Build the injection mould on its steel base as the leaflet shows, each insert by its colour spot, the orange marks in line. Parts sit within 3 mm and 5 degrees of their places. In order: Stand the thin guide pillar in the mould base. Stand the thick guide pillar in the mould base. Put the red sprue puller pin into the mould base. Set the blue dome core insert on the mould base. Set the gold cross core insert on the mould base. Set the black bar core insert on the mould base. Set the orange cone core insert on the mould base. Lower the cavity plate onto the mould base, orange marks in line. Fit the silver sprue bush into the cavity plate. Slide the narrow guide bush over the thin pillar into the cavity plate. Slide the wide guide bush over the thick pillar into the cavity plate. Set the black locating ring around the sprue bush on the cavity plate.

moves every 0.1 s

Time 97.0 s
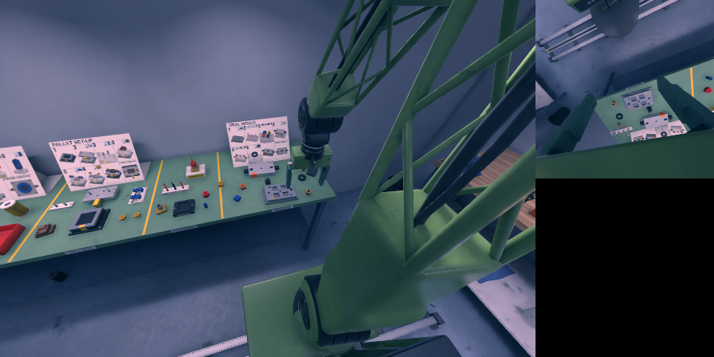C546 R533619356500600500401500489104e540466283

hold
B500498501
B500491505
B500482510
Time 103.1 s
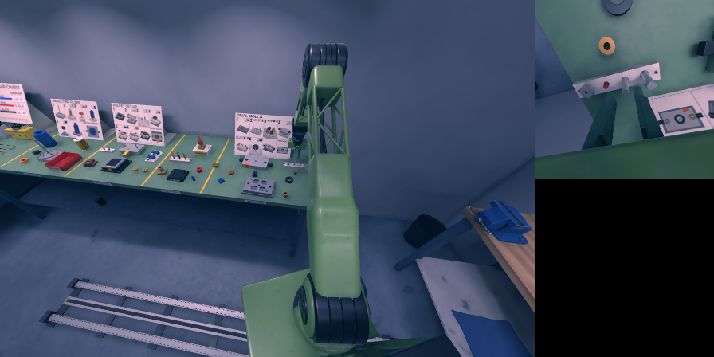C546 R549700488500600500401500516029e546545418

hold
hold
hold
R500507500
R500515500
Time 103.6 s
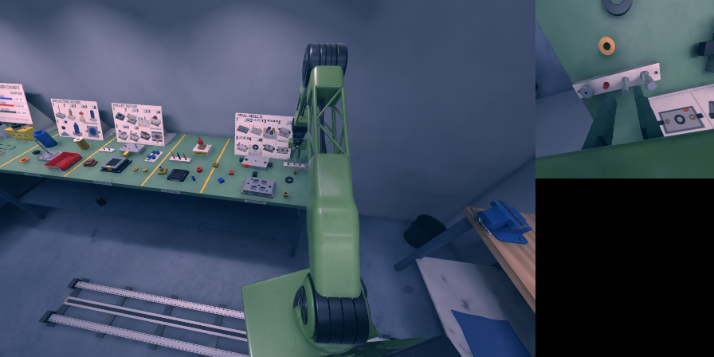C546 R549701488500600500401500516029e546546419

R500520500
R500518500
R500513500
R500507500501500500471
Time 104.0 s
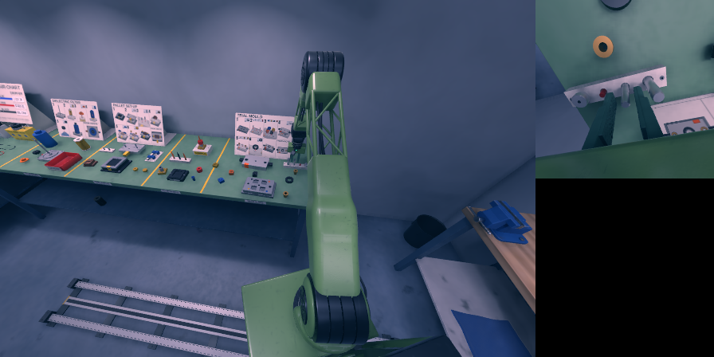C546 R549708488500600500401500516029e546551422

R500502500
hold
hold
hold
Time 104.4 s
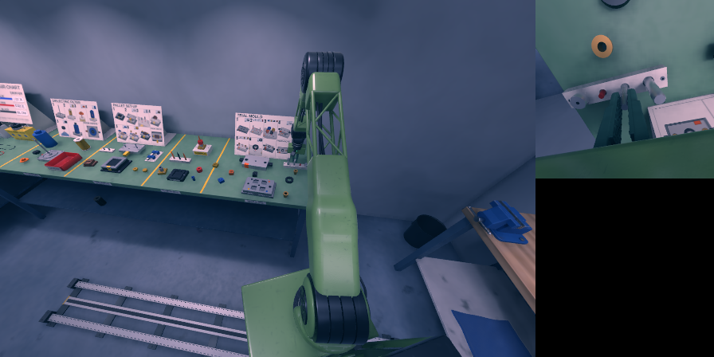C546 R549709488500600501401500516011e546551422

hold
R500499500
R500492500
R500482500
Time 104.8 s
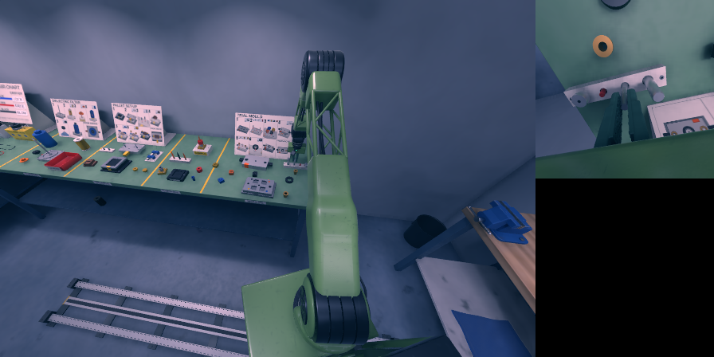C546 R549707488500600501401500516011e546550421

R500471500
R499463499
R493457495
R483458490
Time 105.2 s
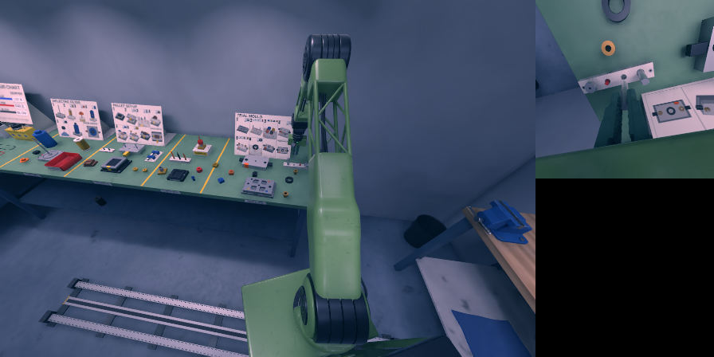C546 R546690487500600501401500516011e545539414

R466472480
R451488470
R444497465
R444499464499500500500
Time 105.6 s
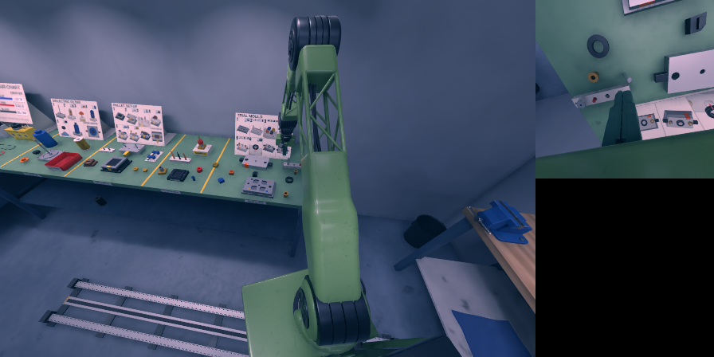C546 R525685474500600501401500516000e533529406

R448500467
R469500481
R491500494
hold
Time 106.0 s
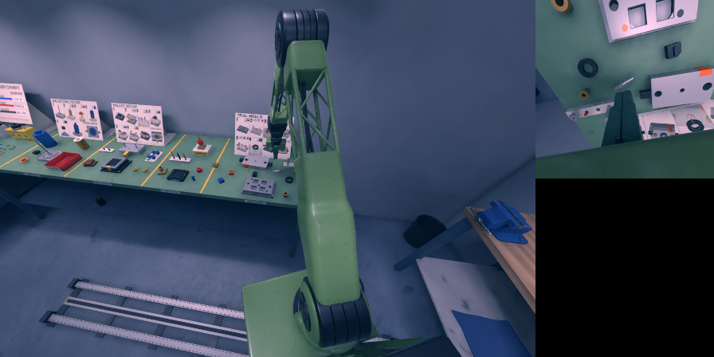C546 R514685467500600500401500516000e522526402

hold
hold
R501502501500503499532
R501504501500506498500
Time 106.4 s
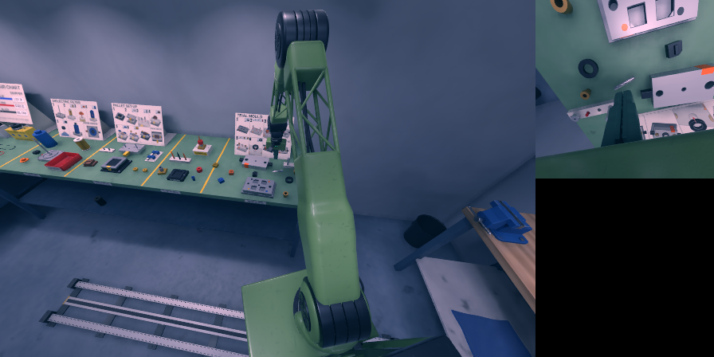C546 R514685467501600500402501519004e523526403

R501505501499508497500
R501505502499509496500
R502506503500510496500
R502506503500511496500
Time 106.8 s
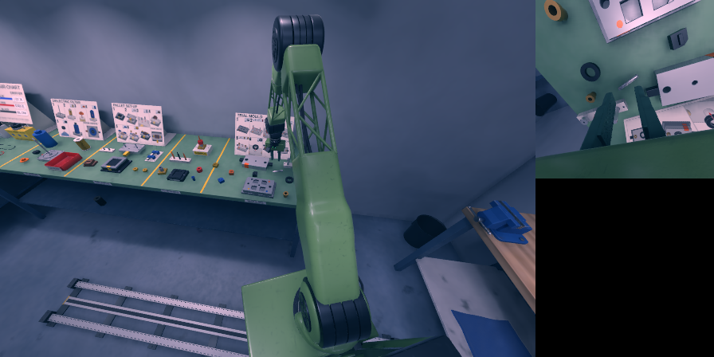C546 R515688468506600499406506533032e521528404

R502506503500512495500
R501507502501513495500
R501508502501513495500
R502508503501513494500
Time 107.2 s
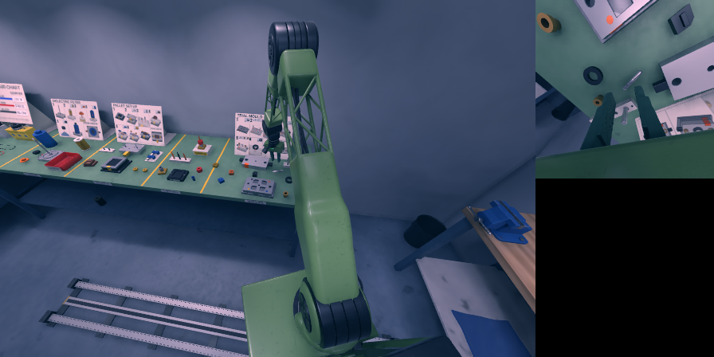C546 R516691469514599498415513551032e518532407

R502508504502514494500
R502507503503514494500
R503507503503514493500
R502508504504514493500
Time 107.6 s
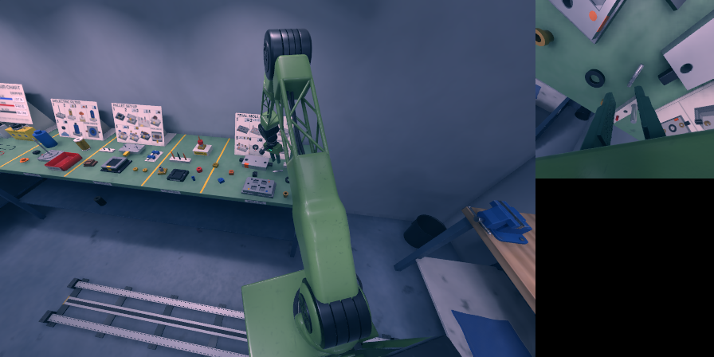C546 R517694471523597498429518569032e515535409

R502509504504514493500
R502508503505514493500
R502507504506514494500
R502507504506514494500
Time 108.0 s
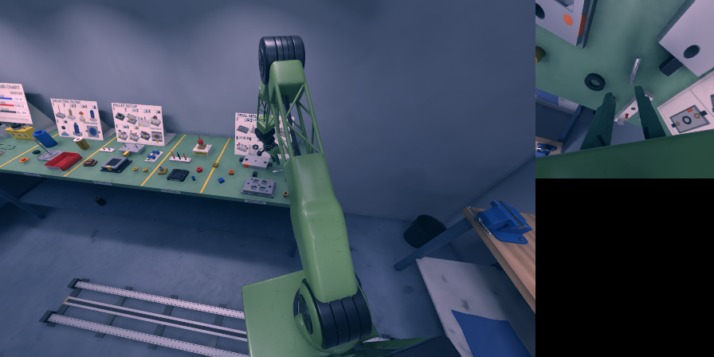C546 R518697472532595499448518583032e511540411

R503507504506513494500
R502508504506512494500
R501507503507512494500
R501506503507511494500
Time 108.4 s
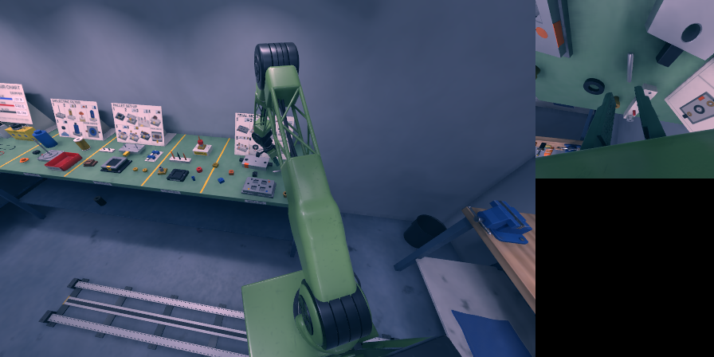C546 R518701474540592501466513593032e508544414

R502506503507510495500
R502506503507509496500
R502505503507509496500
R501505503506508496500
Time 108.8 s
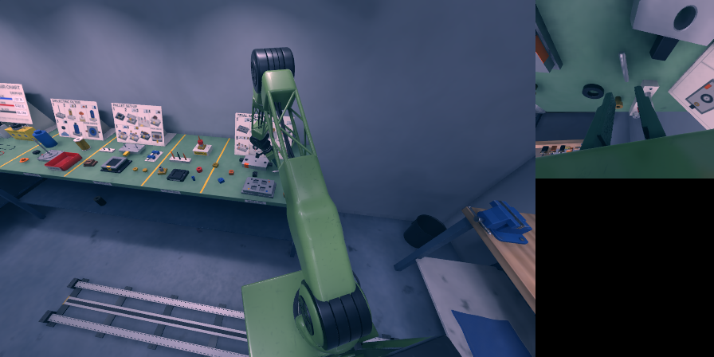C546 R519703475546588505481505598032e505547415

R501504503506507497500
R501505502505505498500
R501509501503503498500
R500516500
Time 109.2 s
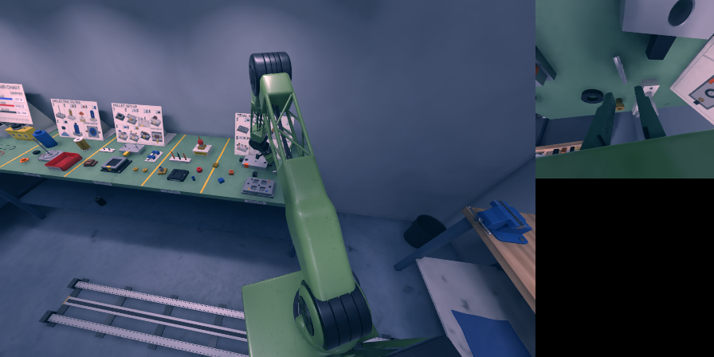C546 R520707476550586506488500599032e503550417

R499520500
R500520500
R500515500
R500508500
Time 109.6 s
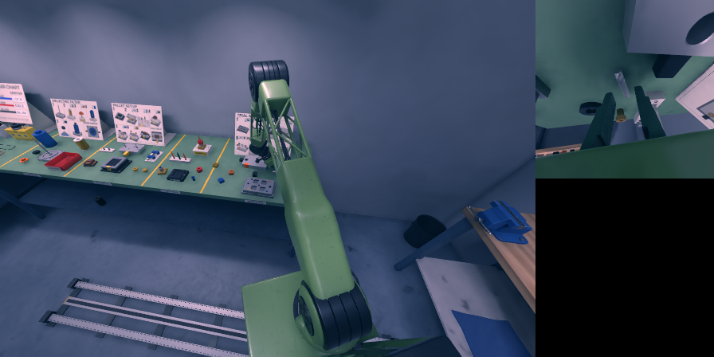C546 R520714476550586506487500599032e502557420

R500502500
hold
hold
hold
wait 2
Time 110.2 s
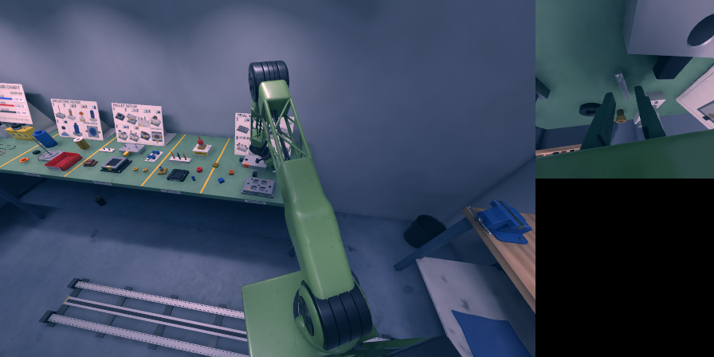C546 R520714476550586506487500599032e502557420

R499509499500500500488
R498516499
R499514500
R500507500500500501479
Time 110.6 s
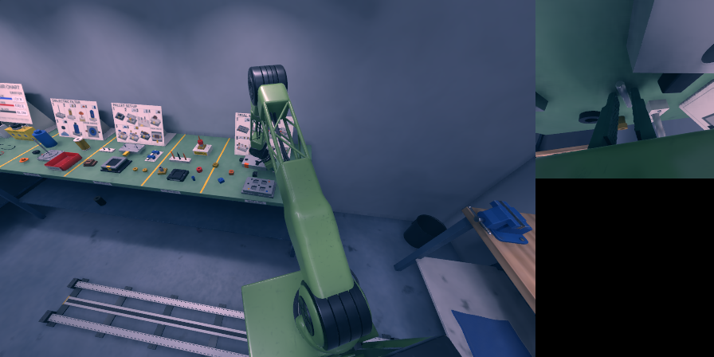C546 R519719475550586506487500599020e501561422

hold
R500501500500500500500
hold
R500499500
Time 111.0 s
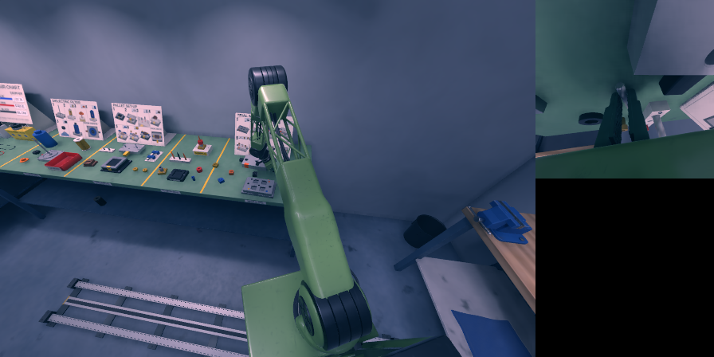C546 R519720476549587506487500599011e501561422

R500495500
R500490500
R500483500
R500478500
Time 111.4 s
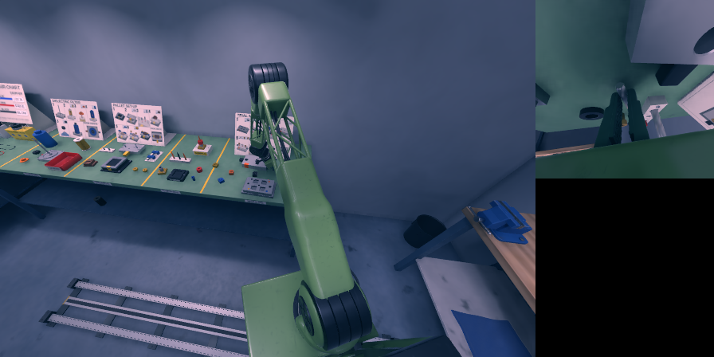C546 R519715476549587507487500599011e502558420

R500476500
R499477499499500500500
R497480496497501501500
R494483493495501503500
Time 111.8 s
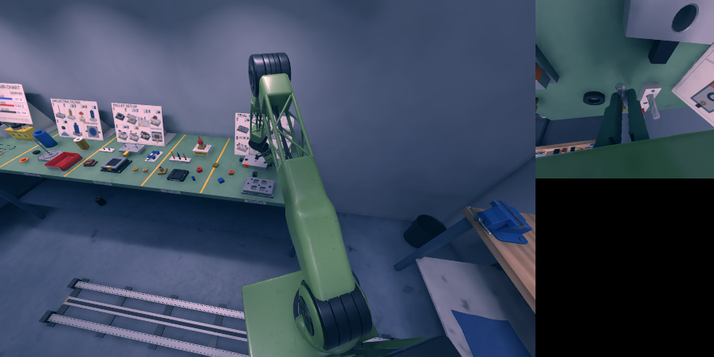C546 R519706475549587505488502599011e503550416

R491489492493501504500
R490494490492501505500
R488496489491502506500
R487494488491502508500
